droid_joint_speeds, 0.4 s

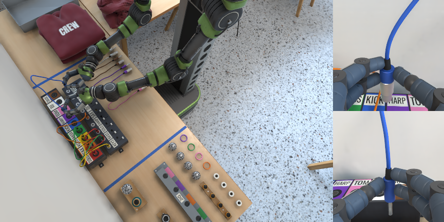R joints 0 3 75 100 -41 -17, 686 -147 913, 100 1 -2, 1 -100 5, 7, tips 0 -12 145, 12 11 146, -12 13 146. L joints -18 15 73 72 -24 20, 758 7 968, 99 1 -16, 0 -100 -5, 10, tips 0 13 144, 12 -12 146, -12 -16 147. Torso joints 664. Base. Camera 693 557 2020, -29 -22 -93, -77 63 9

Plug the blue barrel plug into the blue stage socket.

[-0.11, 0.11, -0.35, 0.32, 0.05, -0.38, 1.00, 0.000, 0.000, 0.000, 0.000, 0.000, 0.000, 0.000, 0.000, 0.000, 0.09, 0.10, -0.48, 0.87, -0.07, -0.96, 1.00, 0.000, 0.000, 0.000, 0.000, 0.000, 0.000, 0.000, 0.000, 0.000, 0.000, 0.000, 0.000, 0.000]
